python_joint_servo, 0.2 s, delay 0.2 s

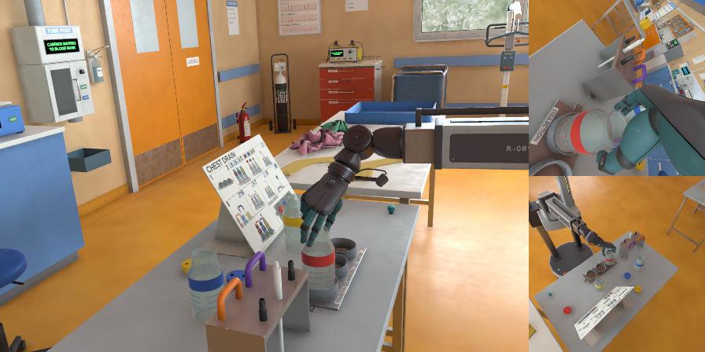R joints -15 88 44 34 -64 -87, 610 243 919, 32 -1 -95, 5 100 0, 72, tips 15 5 122, 23 92 122, 6 91 123, -8 29 70, -17 30 61. Torso joints 627. Base. Camera 120 1106 1374, 56 -77 -30, -82 -57 -6
arm.servo_j([-0.255, 1.544, 0.044, 0.593, -1.114, -1.523])
arm.gripper.move(0.072)
arm.move_thumb(0.015, 0.005, 0.122)
arm.move_index(0.023, 0.092, 0.122)
arm.move_middle(0.006, 0.091, 0.123)
arm.move_ring(-0.008, 0.029, 0.070)
arm.move_little(-0.017, 0.030, 0.061)
torso.move(0.627)
base.move(0.000, 0.000, 0.000)

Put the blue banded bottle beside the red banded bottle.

arm.servo_j([-0.256, 1.556, 0.044, 0.590, -1.123, -1.516])
arm.gripper.move(0.077)
arm.move_thumb(0.015, 0.002, 0.122)
arm.move_index(0.024, 0.094, 0.122)
arm.move_middle(0.006, 0.094, 0.123)
arm.move_ring(-0.009, 0.030, 0.077)
arm.move_little(-0.017, 0.031, 0.066)
